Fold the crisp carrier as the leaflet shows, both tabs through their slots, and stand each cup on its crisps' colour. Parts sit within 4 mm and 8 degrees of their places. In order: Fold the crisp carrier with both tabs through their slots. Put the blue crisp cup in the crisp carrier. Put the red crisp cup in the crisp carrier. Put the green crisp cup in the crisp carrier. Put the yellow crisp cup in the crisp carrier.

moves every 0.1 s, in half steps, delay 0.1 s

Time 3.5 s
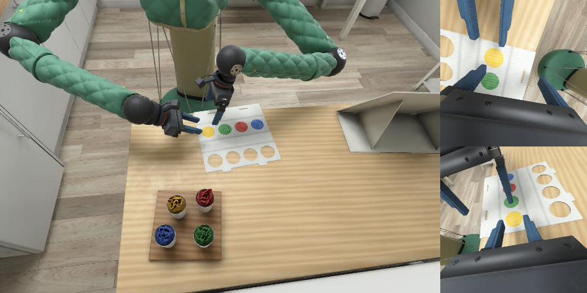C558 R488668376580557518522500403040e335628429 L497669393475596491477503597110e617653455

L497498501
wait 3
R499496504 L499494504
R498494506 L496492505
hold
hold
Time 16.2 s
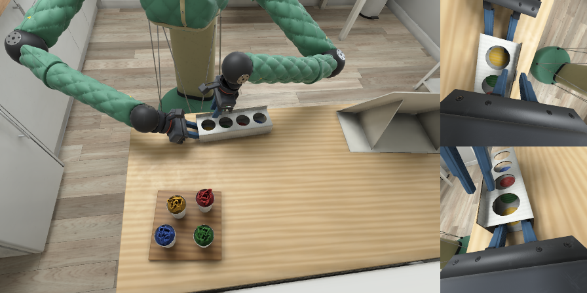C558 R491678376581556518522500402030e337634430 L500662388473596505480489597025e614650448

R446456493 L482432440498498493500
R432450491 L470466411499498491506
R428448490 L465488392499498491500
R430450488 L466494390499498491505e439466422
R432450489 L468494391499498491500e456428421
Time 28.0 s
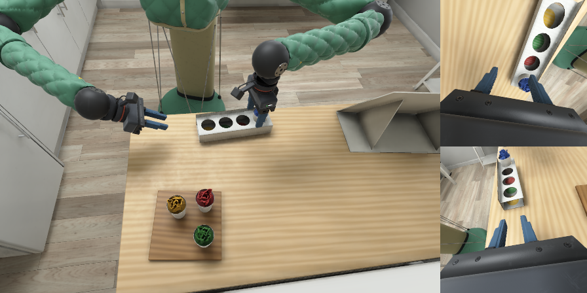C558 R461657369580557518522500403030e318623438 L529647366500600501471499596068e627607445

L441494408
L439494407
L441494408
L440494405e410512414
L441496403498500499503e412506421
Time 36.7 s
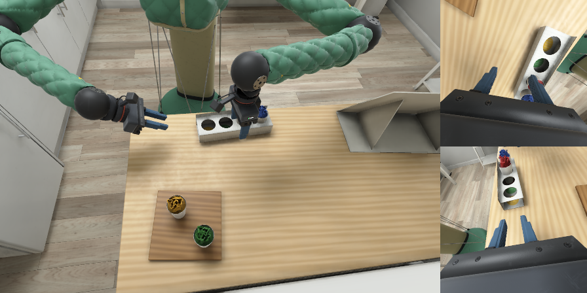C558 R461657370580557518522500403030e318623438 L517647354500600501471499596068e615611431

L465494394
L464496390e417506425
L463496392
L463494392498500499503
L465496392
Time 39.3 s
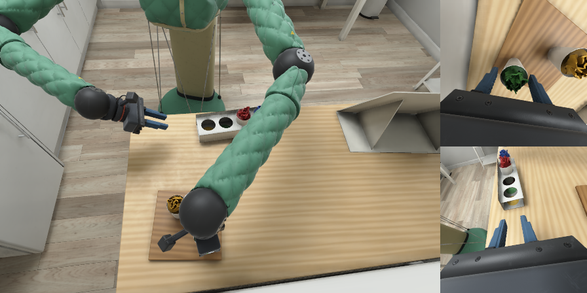C558 R461657370580557518522500403030e317622438 L496663282500600500471500596065e557613394

L499496502500500500484
hold
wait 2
L497498503500500500495
hold
hold
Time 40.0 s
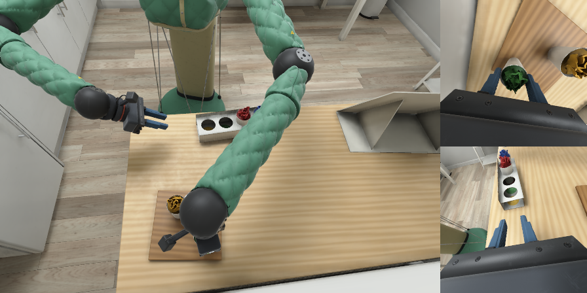C558 R461657370580557518522500403030e318622438 L496663282500600500471500596052e557613394

hold
L499474504
L500450506
L500422519
L504412539
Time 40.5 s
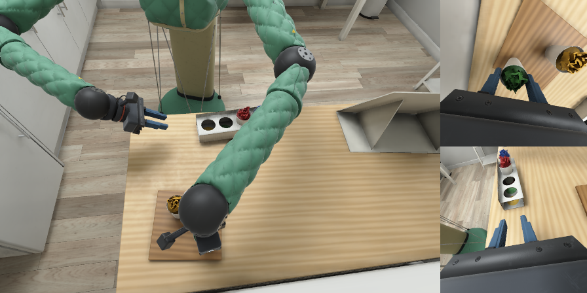C558 R461657370580557518522500403030e318622438 L496655283500600500471500596052e559610394

L508430572e544490514
L514462599e569506528
L516482614e575514535
L517486617
L515490616502500501500
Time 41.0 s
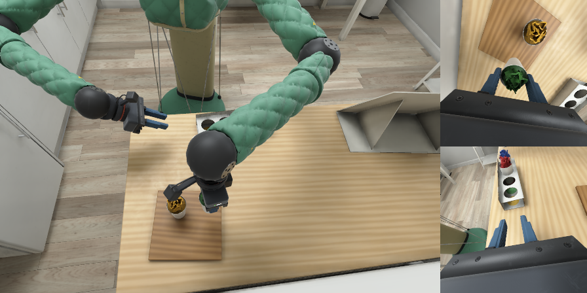C558 R461656370580557518522500403030e317622438 L500645307500600499471501596052e580609404

L516490621
L516490621
L516486621e560504542
L516490621e554500540
L516488621e557502545
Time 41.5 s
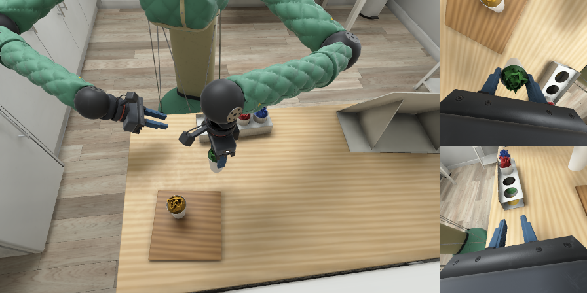C558 R461656370580557518522500403030e318623438 L504642337500600499471501596052e600611417

L515490616e551504544
L517490619
L515492616
L515498612
L513510603
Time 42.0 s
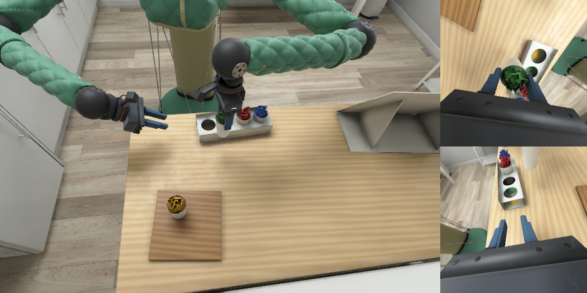C558 R461656370580557518522500403030e318623438 L509641367500600499471501596052e615610431

L511520590
L508520566
L504516541
L502508521
hold
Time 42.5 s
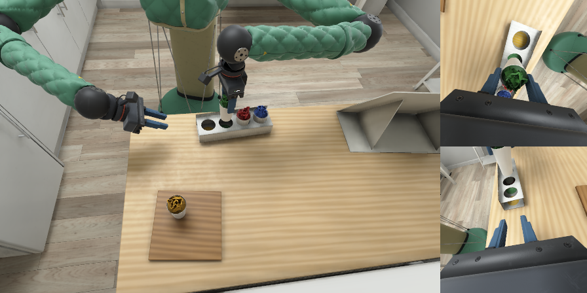C558 R461657370580557518522500403030e318623438 L511645381500600500471500596052e621611438

hold
L497496503
L497500503
L499516504e497504497
L499536502
L499550502
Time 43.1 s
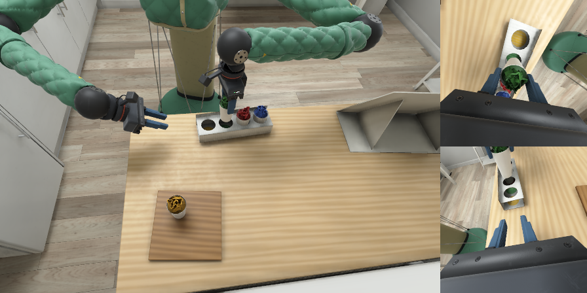C558 R461656370580557518522500403030e318623438 L511649381500600500471500596052e622611439

L497556501
L499552502
L497544503
L499534502
L497524501
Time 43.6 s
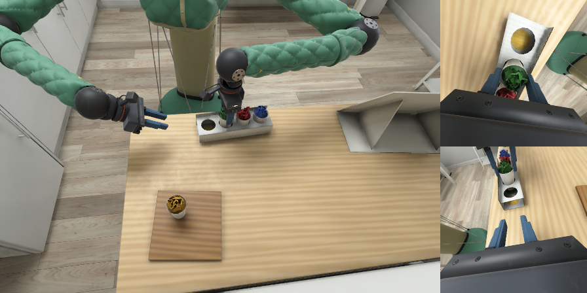C558 R461657370580557518522500403030e318623438 L511662381500600500471500596052e622616441

L499514502
hold
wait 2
L499496502500500500512
hold
hold
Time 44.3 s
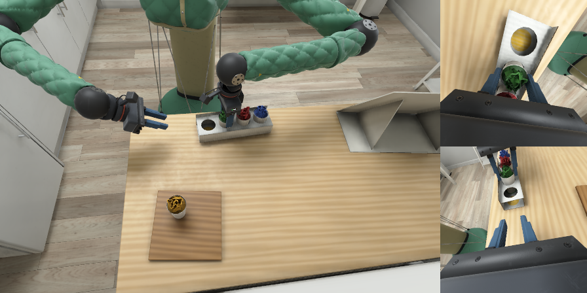C558 R461657370580557518522500403030e318623438 L511665381500600500471500596059e622616441

L497496503
L497484503
L497462503
L497434497
L492412487
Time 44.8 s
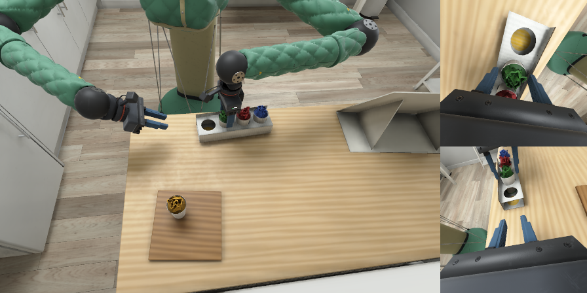C558 R461657370580557518522500403030e318623438 L511660381500600500471500596064e622614440

L479420460500500500503e465484453
L463450425e444496434
L453480403e429510425
L450492394e423514425
L452494394
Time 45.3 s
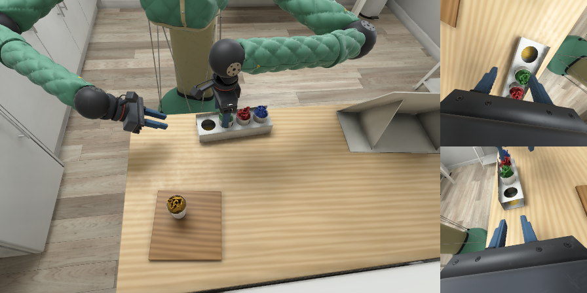C558 R461657370580557518522500403030e318623438 L503647364500600501471499596067e609613425

L452492394
L453494397498500499503
L452496394
L450496394
L450496394e402494437
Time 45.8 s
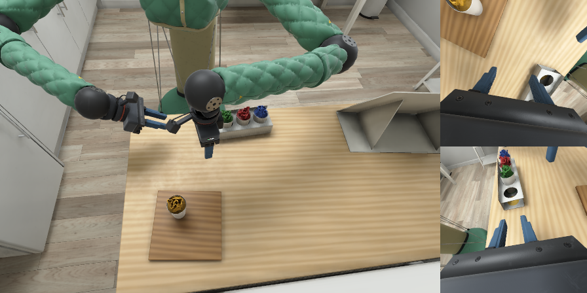C558 R461657370580557518522500403030e318623438 L491646336500600501472499596070e588614409

L450496394e399490441
L452494392e392490443
L457506404496500499503e399496453
L464520423e413502464
L475530448
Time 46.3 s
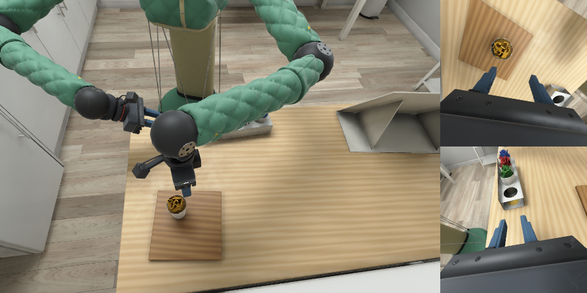C558 R461657370580557518522500403030e318622438 L479647309500600501472499596070e567611397

L484526465
L493516481
hold
hold
hold
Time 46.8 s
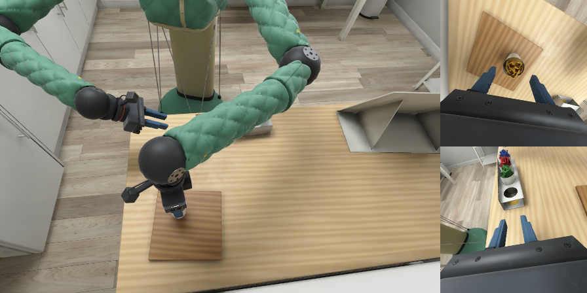C558 R461657370580557518522500403030e318622438 L476652302500600500472500596073e562612396

L496518501
L494540498
L494550498
L498544499500500500491
L499526502
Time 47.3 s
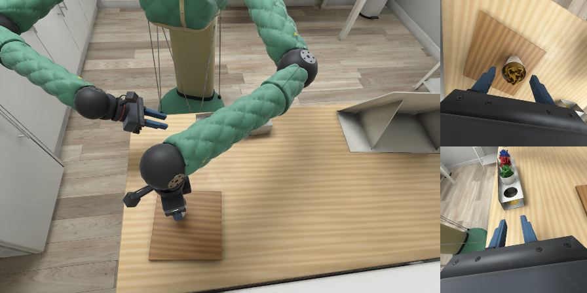C558 R461657370580557518522500403030e318623438 L476660301500600500471500596073e561617396

L499512504
L499500504
hold
L499496502500500500485
hold
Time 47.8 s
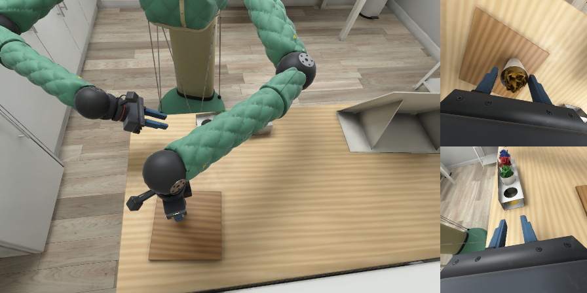C558 R461656370580557518522500403030e318623438 L476663302500600500472500596054e561618396

L499498502
hold
L497498503500500500495
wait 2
L499498502
hold
L499494504
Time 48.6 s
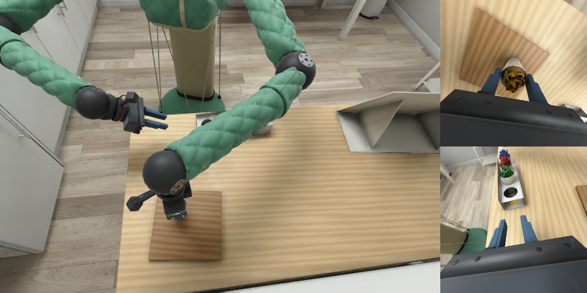C558 R461657370580557518522500403030e318623438 L476663301500600500472500596052e561618396

L499478504
L499456504
L501428511e488470490
L504414527e502464494
L513426557
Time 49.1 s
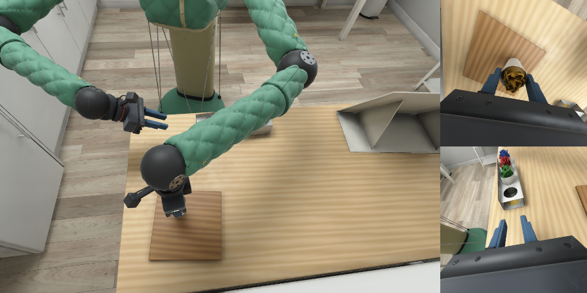C558 R461657370580557518522500403030e318623438 L476654303500600500472500596051e563612396

L519454586
L526476603
L525482605
L527488607e557510531
L525486607e557506533
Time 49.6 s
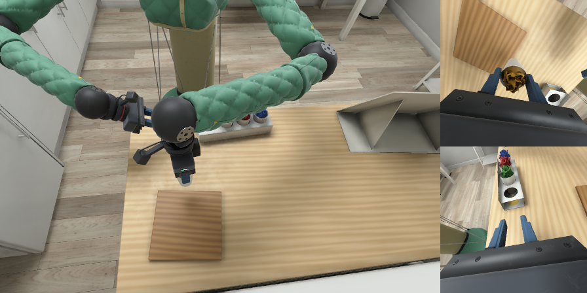C558 R461657370580557518522500403030e318623438 L482644325500600499472501596051e581613405

L524486608e551506531
L524486608e550506533
L525486607
L523486604
L523494604
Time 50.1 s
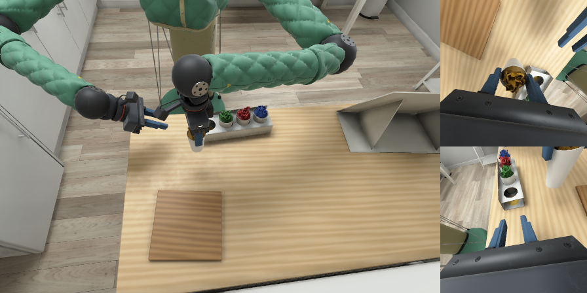C558 R461656370580557518522500403030e318623438 L489641352500600499472501596051e597613415

L522500602
L521510591
L517518577
L511520556
L506514535
